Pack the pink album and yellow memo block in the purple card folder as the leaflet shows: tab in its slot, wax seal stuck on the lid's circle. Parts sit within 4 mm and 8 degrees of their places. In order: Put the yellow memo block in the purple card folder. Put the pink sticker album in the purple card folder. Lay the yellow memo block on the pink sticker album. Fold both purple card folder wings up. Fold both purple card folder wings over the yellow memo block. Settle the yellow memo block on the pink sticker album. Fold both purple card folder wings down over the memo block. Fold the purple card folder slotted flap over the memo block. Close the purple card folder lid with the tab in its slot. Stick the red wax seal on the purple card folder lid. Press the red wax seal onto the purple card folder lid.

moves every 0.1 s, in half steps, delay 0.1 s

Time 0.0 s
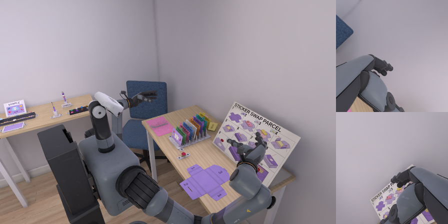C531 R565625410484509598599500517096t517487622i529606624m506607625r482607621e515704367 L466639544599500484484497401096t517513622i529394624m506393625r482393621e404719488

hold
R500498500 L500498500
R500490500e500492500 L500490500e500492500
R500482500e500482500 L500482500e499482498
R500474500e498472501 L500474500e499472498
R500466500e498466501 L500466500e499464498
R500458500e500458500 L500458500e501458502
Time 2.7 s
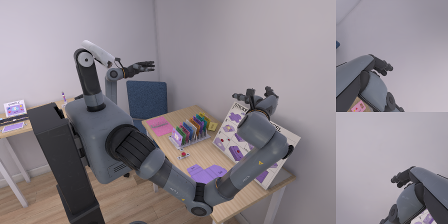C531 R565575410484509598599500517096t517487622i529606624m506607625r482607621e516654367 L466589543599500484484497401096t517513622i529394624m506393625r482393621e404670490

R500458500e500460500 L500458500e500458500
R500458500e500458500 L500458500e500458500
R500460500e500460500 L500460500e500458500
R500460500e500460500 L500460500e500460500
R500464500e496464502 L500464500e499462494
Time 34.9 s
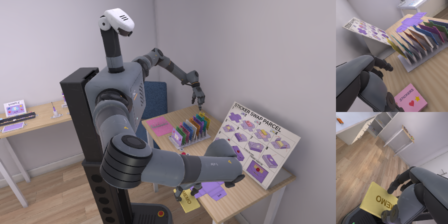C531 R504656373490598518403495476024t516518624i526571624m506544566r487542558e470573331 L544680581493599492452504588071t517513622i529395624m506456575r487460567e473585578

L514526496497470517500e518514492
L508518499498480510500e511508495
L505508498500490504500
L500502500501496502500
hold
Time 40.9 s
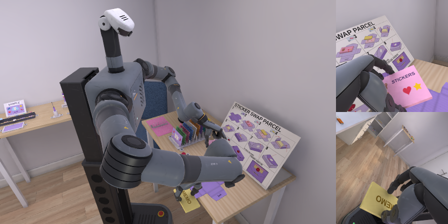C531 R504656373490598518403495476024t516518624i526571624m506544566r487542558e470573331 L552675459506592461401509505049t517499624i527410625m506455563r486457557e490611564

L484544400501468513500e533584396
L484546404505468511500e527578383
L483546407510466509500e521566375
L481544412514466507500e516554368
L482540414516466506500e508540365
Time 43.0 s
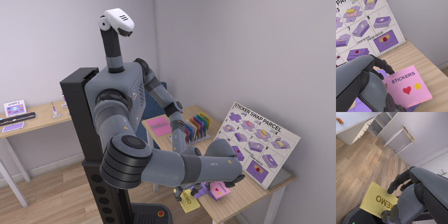C531 R504656373490598518403495476024t516518624i526571624m506544566r487542558e470573331 L544696417510598481412499452049t517499624i527410625m506455563r486457557e498640502

L497498503 B475499535
R493496505 B469499544
B473499537
B485500519
R505502496
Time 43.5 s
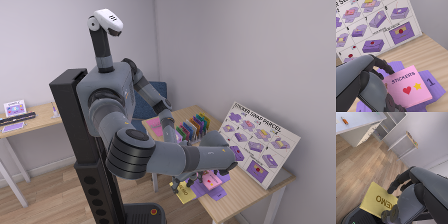C531 R500656383488598517406495466024t516518624i526571624m506544566r487542558e472573337 L535696431512598482418500442049t517499624i527410625m506455563r486457557e480640510

R512506493 L512506493
hold
L498498501
hold
hold
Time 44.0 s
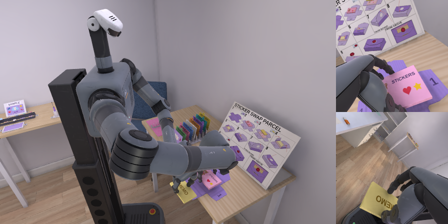C531 R501656383488598517406494465024t516518624i526571624m506544566r487542558e472573337 L535697431511598483419499442049t517499624i527410625m506455563r486457557e479640510

hold
hold
hold
L496526515500496500500
L491552530500494500500
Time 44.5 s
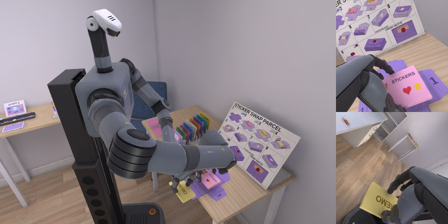C531 R501656383488598517406495465024t516518624i526571624m506544566r487542558e471573337 L535697431512598483419499442049t517499624i527410625m506455563r486457557e479640510

L493550523500496500500
L500534509
L502516499
hold
Lt504484500i498515500
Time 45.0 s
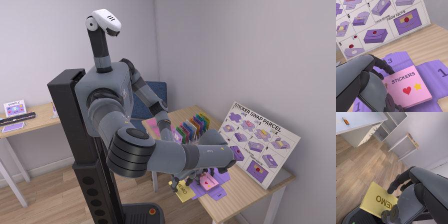C531 R501656383488598517406495465024t516518624i526571624m506544566r487542558e472573337 L534706435512598483421499439049t516499624i527410625m506455563r486457557e476642511

hold
L500504500t504485500i498515500
Lt503488501i498511501m500500501
Lt502497502i499503502m500501503r500501501
Lt501506501i501492501m500502507r500502504
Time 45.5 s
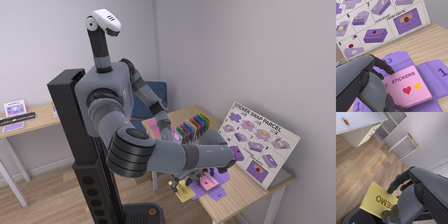C531 R500656383488598517406495465024t516518624i526571624m506544566r487542558e472573337 L534706435512598483420499439050t517499623i527410625m506455563r486457557e476642511

Lt500512499i501488499m500501509r500501505
L499504498m500501507r500501505
Lt499509498i501492498m500499505r500500506
Lt499506498r500501505
Lt499505498
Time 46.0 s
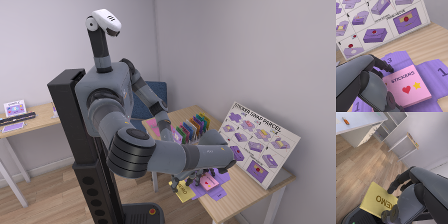C531 R501656383488598517406495465024t516518624i526571624m506544566r487542558e472573337 L534707435512598483421499439066t517510623i529397624m506457574r487459563e476642511

Lt500503499
Lt500501500
Lt500499501
hold
L501494502t500496501i500503501
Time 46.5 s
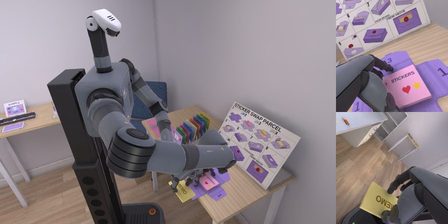C531 R501656383488598517406495465024t516518624i526571624m506544566r487542558e471573337 L534707435512598483421499439072t517514621i529395624m506456575r487460567e476642511

L505466507502504499500t500492502i499508501e513490514
L512440512505508498500t500487502i499512501e522484525
L523452523512518497500t500485499i499510500
R503504507 L534478533518526496500t500488494
R522522534 L531492536520530496500t500489489i499506493
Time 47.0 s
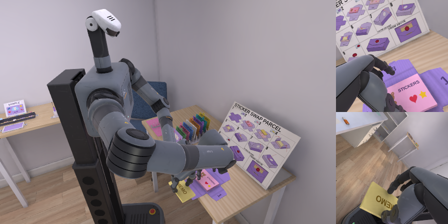C531 R500656383488598517406495465024t516518624i526571624m506544566r487542558e471573337 L537698438513598487416503445051t517500624i528409626m506456575r487460567e479639515

R542544565 L522496534520530496500t500488486i499509488
R553554579500498500500i500496499 L508500534518530496500t500489490i499511485
R553554581 L494500531518530496500t500490494i499510489
R552554582t501505499i500495499m500500499r500500499 L474498529520530496500t500493498i499510495e507480541
R549554581t501507499i500494499m500500498 L459498525520530496500t500497499i500499501
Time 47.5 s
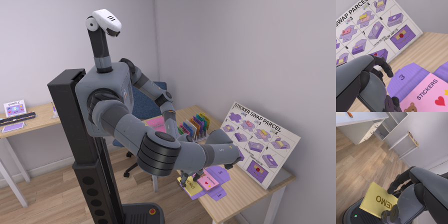C531 R511667399487598517407494464024t516517624i526571624m506544566r487542558e488583348 L541697448515599501405515472025t517482608i527423610m506456575r487460567e483634526

R548554579t501508499i499493499 L452500526520530496500i500501500
R550556578t501510499i499491498r500500499 L450502524520530496500t500502500i500502499
R553556579501498497500t501511499i499490498m500501499 L451500524518530496500t500499500i499507498m500500499r500500499
R553554581t501511498 L450500526518530496500i500503499m500501500r500500501e502480534
R553554579 L449502527520530496500i500502499r500500499
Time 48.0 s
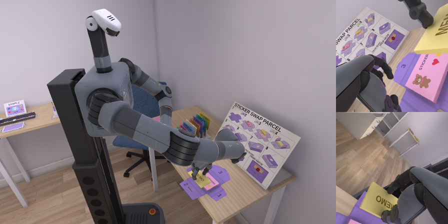C531 R525682420487598517407494464023t516518624i526571625m506545564r486542557e502597370 L529696455522597514402522504020t517479607i526429609m506456575r487460566e483630536

R548550575 L454502525518528496500i500500501m500500501r500500501
R529530546 L472500515513518499500i500502500m500499500r500500499
R511510515 Lt501496499i500505499m500500497r500500498
Rt501508499i499491498 Lt500500501i500499500m500500499r500500501
Rt501504500i500495499 Lt500501501m500500501r500500501
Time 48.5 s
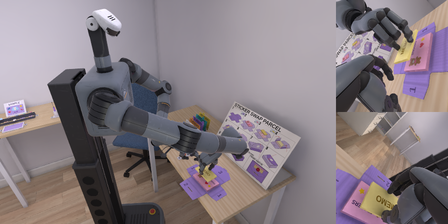C531 R535692435487598517407494464024t516518623i526571625m506545564r486542557e506606391 L520696461528594521406523525015t517476607i526433608m506456574r487460566e483627542

R500500496499500498500t501502500i500497499
Rm500499501r500500501 Lt500501500
R499498503m500499502 L500500504
hold
Rr500500501
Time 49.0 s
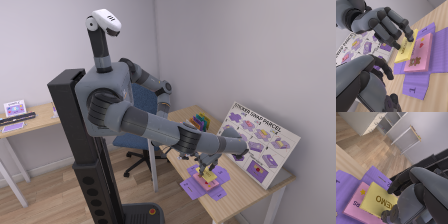C531 R535692435488598517407495464024t516518624i526571624m506544565r487542557e506606390 L520696460528594521406523525017t517477608i526430609m506456575r487460567e483627542

L500500500
hold
hold
R501524497500502500500
R501548493500504500500
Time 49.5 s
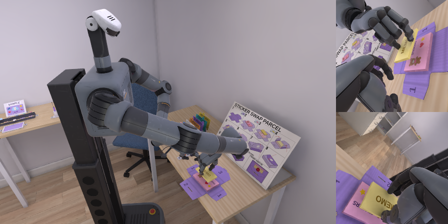C531 R535692435488598517407495464024t516518624i526571624m506544565r487542558e506606390 L520697461528594521406523525017t517477608i526430609m506456575r487460567e483626542

R499544494
R499526498t501504499i500496499
R498512501t501503500i500497500
hold
hold
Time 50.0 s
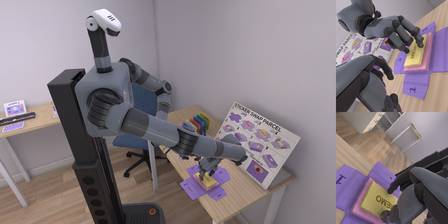C531 R535701434489598517406495465024t517518624i526571625m506544565r487542558e504611394 L520697461528594521406522525017t517477608i526430609m506456575r487460567e483626542

hold
R499502498t500503499
R497504499
hold
hold
hold
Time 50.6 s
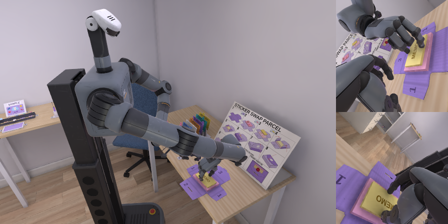C531 R534701434489598517406495465024t517517623i526571625m506544565r487542558e504611394 L520697461528594521406523525017t517477608i526430609m506456575r487460567e483626542

Rt500502500i500499500
Rt500495502i501508502m500500502r500499501
Rt501488502i502521502m500499505r500499503
Rt501478500i503531499m500499507r500499505
Rt501478499m500500507r500499506
Rt500484498i501513497r500499505
Rt500489497i501506498
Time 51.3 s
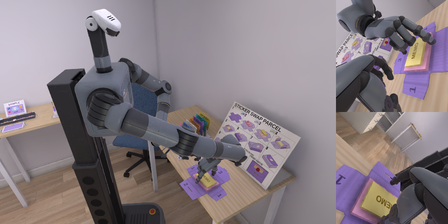C531 R534701434489598517406495465061t517495624i529601625m506543573r487541564e504611394 L520697460528594521406523525017t517477608i526430609m506456575r487460567e483626542

hold
Rt500496499r500500501
hold
hold
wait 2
R496464495500504500500t500505502i499489502 L500502500
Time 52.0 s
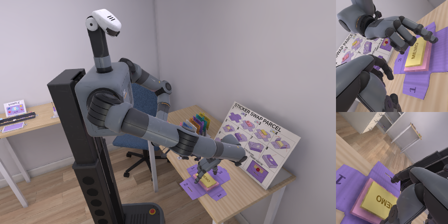C531 R534701434489598517406495465071t517487622i529605623m506544575r487540567e504611394 L520697461528594521406522525017t517477608i526430609m506456575r487460567e483626542

R488432488501510502500t500511502i499484501 L500506500
R477432473503520501500i499485498 L499508498
R464452459505530502500t500512500i499488491 L499506498
R459462452505536502500t500508500i499488485 L499506498
R458464451503538503500i500489488e464472404 L499506498
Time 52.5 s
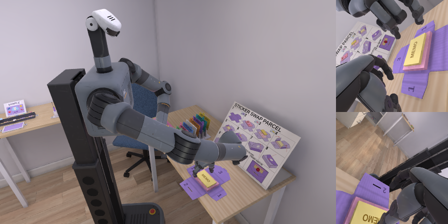C531 R529687427492597521402495482046t517501625i527584619m506544575r487540567e503604377 L521698461528594521406522525017t517477608i526430609m506456575r487460567e483627542

R459466452503536503500t499503495i499490493 L497506499
R458466455503536503500t500508489i500495498 L498506501
R458466455504536505500t500511485i499496500 L500506500
R460466454506536504500t501510488i500497500 L500506500
R460466454505536502500t500509493 L500506500
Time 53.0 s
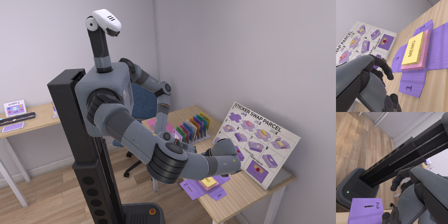C531 R518678415498597526402493516028t517514612i526572609m506544575r487540567e490596352 L520700460528594521406523525017t517477608i526430609m506456575r487460567e483628541

R459466452503536503500t500502500i500497499 L500506500
R458466455503534503500t500507498i499491496m500500498r500500498 L500506500
R459466457505534502500t500504499i500501500m500500501r500499500 L500506500
R464470459505536502500t500505498i500498500m500500499r500500499 L500508500
R470476461503536503500t500501500i501505502m500500501r500500501 L498508501
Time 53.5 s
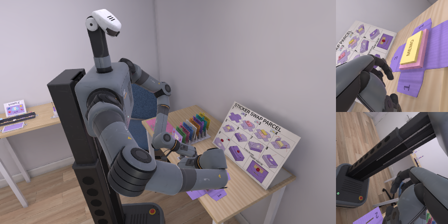C531 R507669403506596529412491547016t518523607i526567608m506544574r487540566e470586336 L521702460528594521406523525017t517477608i526430609m506456575r487460567e482629541

R482486469503536503500i500502501 L498506501
R497496479505536502500 L500506500e505498496
R513510490505534502500 L500508500
R525522498503534503500 L502506499
R538534507503536501500
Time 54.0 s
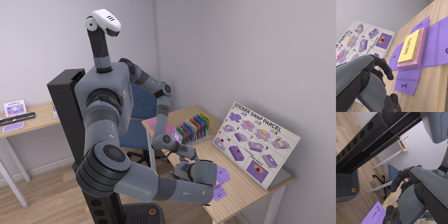C531 R506667397513595529433487573017t517523607i526569609m506544575r487540567e457578331 L520704460528594521406523525017t517477608i526430609m506456575r487460567e483629540

R550542513504536500500
R553544516504536500500
R554546518503536501500
R554546518503536501500
R555546520503536501500
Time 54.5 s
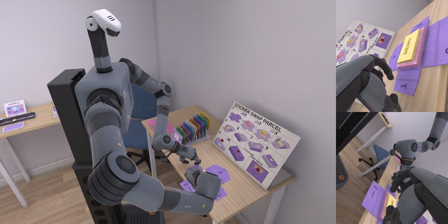C531 R520679400521594526462484591017t517523607i526569609m506544575r487540567e461587332 L520704460528594521406523525017t517477608i526430609m506456575r487460567e482629540

R555544520504536500500e521536513
R556544519504536498500e517540514
R556544519502536499500
R554546518503536501500
R555546520504536500500
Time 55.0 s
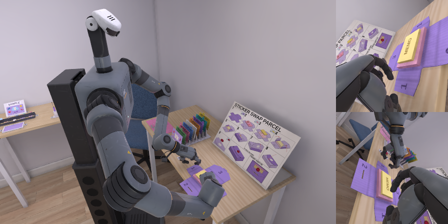C531 R535691404527594520494480598017t517523607i526569609m506544575r487540567e466598336 L520704460528594521406523525017t517477608i526430609m506456575r487460567e483629540

R555546520504536498500
R555544520502536499500
R552542519503534501500
R534524513502520499500
hold
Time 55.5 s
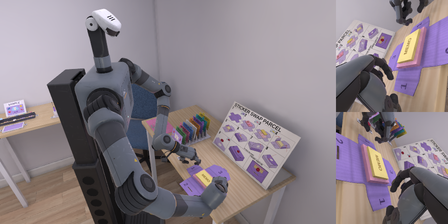C531 R549703408531594514525477594017t517523607i526569609m506544575r487540567e469612342 L520704460528594521406522525017t517477608i526430609m506456575r487460567e482629540

hold
L498500501
hold
hold
R504518498500502500500 L513516481
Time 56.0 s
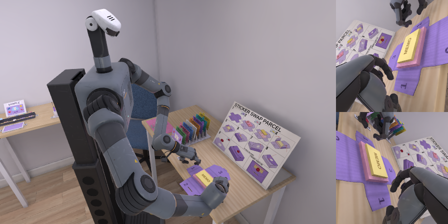C531 R550704408532594514526478594017t517523607i526569609m506544575r487540567e469614343 L520704460528594521406523525017t517477608i526430609m506456575r487460567e482629540

R507532495 L523528463
R505530496 L518528470
R503520497 L506522489
L500514500
R499506503
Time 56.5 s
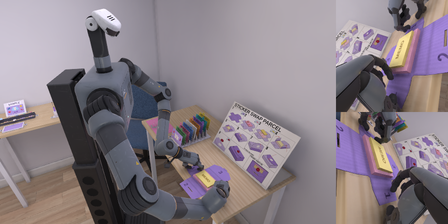C531 R551709407532594513527477594016t517524607i526569609m506544575r487540567e469618346 L524709455528594521406522525017t516476607i526430609m506456575r487460567e483632534

Rt500499501
R502504499500500500500 Lt502502502
R500504500
R499504503 Lt503502502
R497504503 L501506502t503503502
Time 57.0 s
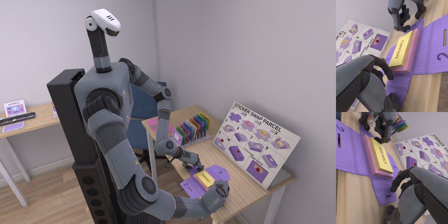C531 R551709407533594513527478594016t517524607i526569609m506544575r487540567e469618346 L523709455528594521406522525016t516476606i526430609m506456575r487460567e483632534

R496504506t501499502 Lt503503503
R495502509
R494504511t502499501 Lt503503503
R495504509
R496502506t503499501
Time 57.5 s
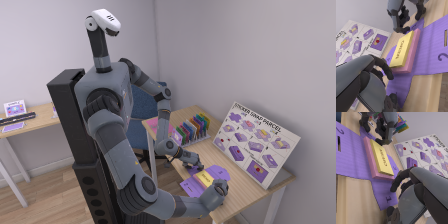C531 R550709409533594513527478594018t516522608i526569609m506544575r487540567e469618346 L524709455528594521406522525017t517477607i526430609m506456575r487460567e483632534

R496500506t503500500
R496498506 Lt504503502
R498496505t504501499
R498494505
R496492506
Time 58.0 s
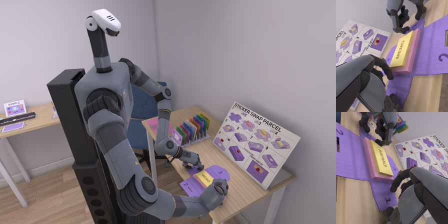C531 R550708409533594513527478594019t517521609i526569609m506544575r487540567e469618345 L524709455528594521406522525017t517477607i526430609m506456575r487460567e483632534

R495488509t503502499
R494486511
R492486512t503503498
R491486515
R490486517 Lt505502502
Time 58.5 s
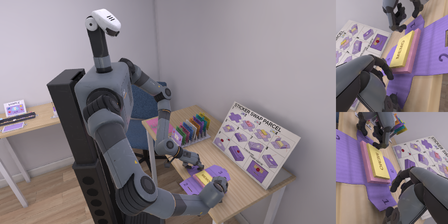C531 R549705410533594513527478594019t517521608i526569609m506544575r487540567e468615344 L524709455528594521406522525018t517477607i526430609m506456575r487460567e483632534

R489488520t503503499
R489490520
R489490520
R489492520
R490492522t500500501
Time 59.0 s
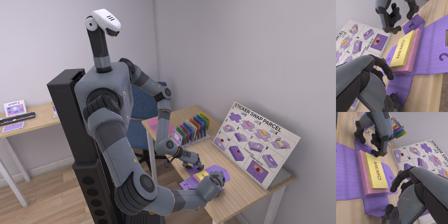C531 R546701415532594513526478594016t520524607i526569609m506544575r487540567e468613343 L524708455528594521406522525017t518477608i526430609m506456575r487460567e483632534

R489492520t498499501
R490492517
R494496511t498499500
Rt499499500 L499510498
hold
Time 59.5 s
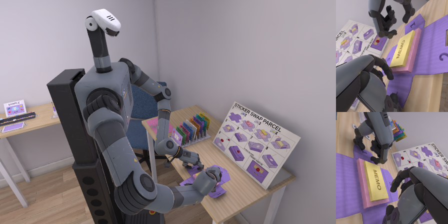C531 R544700420532594513526478594016t518524607i526569609m506544575r487540567e469612342 L524708455528594521406522525017t518477607i526430609m506456575r487460567e483632534

Lt503503503
hold
hold
Lt503502502
R504502498 L498512501
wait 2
Lt504502502
hold
R496500500505506502500 L495506509
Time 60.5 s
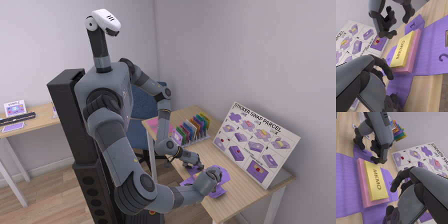C531 R544700419532594513527478594017t517523608i526569609m506544575r487540567e469612342 L524708455528594521406522525018t517477608i526430609m506456575r487460567e483632534

R487498495516516506500 L487498519e499494518
R479496492524524509500 L482500523499498498500e495494519
R474494492526526510500 L485510520t500503501
R474498496526524510500 L489516514t499503500
R478508501526524508500
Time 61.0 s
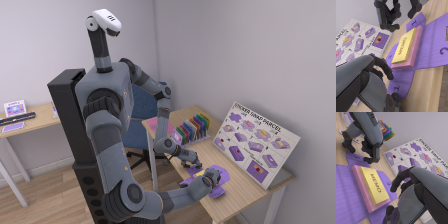C531 R540699418529593523542466584017t517523608i526569609m506544575r487540567e457618341 L522708458528594520406523525016t521476608i526430609m506456575r487460567e482631537

R483520501527526506500 L499512507t498505501
R486526502527526506500
R488530503521520504500 Lt498505502
R493530503514512502500 Lt498505502
R496526502507506501500
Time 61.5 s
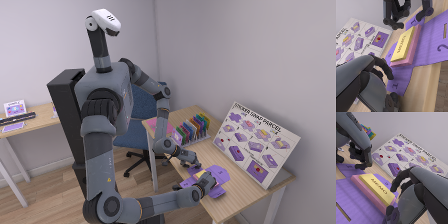C531 R535704419530587538560452563017t517523608i526569609m506544575r487540567e440632347 L521709458528594520406523524016t519476606i526430609m506456575r487460567e482631537

Lt498506502
L501508506
R501510502
hold
Rt501498501 L502508504t499505502
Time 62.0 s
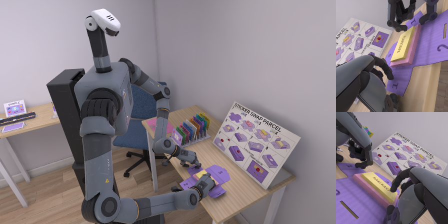C531 R534706419531587540562450560016t517524607i526569609m506544575r487540567e439635349 L521709458528594520406523524017t517477607i526430609m506456575r487460567e482631537

R501508502 L502506499
Rt501497501 L503504497502502499500t499504501
L505504496
L506504493t501503500
L506504493t502501500
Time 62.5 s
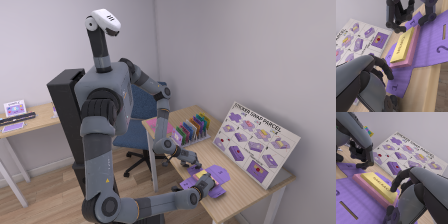C531 R534706419531587539562451560017t517523608i526569609m506544575r487540567e439634349 L521709458528594521406522525020t515479607i526430609m506456575r487460567e482631536

L505504491t503500500
L504502494
R500508500t502498500 L504498494t504500500
R499508498502502499500 L504496494t505500500
L502494495
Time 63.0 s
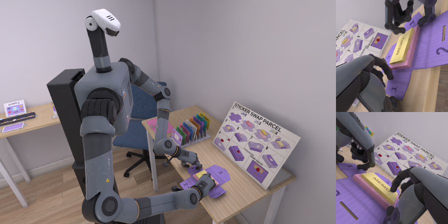C531 R534706419531587539562451561017t517523608i526569609m506544575r487540567e439634349 L522709457528594521406522525021t514481607i526430609m506456575r487460567e482632535

L502492495t505499500
L503488492
Rt502498501 L502484490
L503482488t504498499
R498510501 L505484491t501498500e509492496
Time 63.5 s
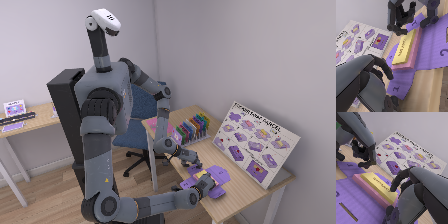C531 R534706419531587539563450560017t517523607i526569609m506544575r487540567e438635349 L522707456528594521406523526021t518481607i526430609m506456575r487460567e482631536

R499510503 L506486493t498497500
L507488490
L510488487t498498500
L512488484
L513488481
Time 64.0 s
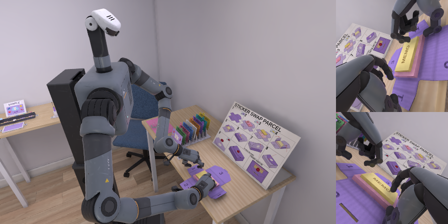C531 R535706419531587539563450560018t518523608i526569609m506544575r487540567e438635349 L524703453528594521406523525018t518478607i526430609m506456575r487460567e484630534

Rt501499500 L513490479
L513492479
L513494481
L511494484
hold
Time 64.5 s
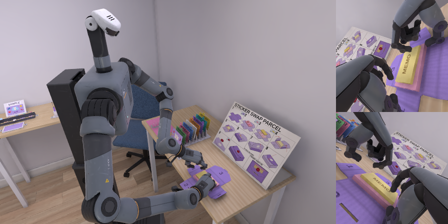C531 R535706419531587539563451560017t517523607i526569609m506544575r487540567e438635349 L527700448528594521406523525017t517477607i526430609m506456575r487460567e486630530

hold
hold
L491512519
L478524538500502500500e492498532
L472532550e487496541
